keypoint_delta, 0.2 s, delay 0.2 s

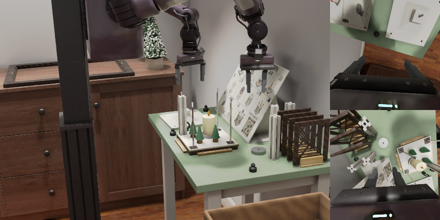R 303 469 1637, 0 100 -1, -100 0 3, 40. L 93 546 2088, 0 100 0, -90 0 -43, 110. Base. Camera 682, -1 31 95, 100 4 0

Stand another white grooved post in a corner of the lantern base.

R560526480502499496503500504 L500500500 B500500500
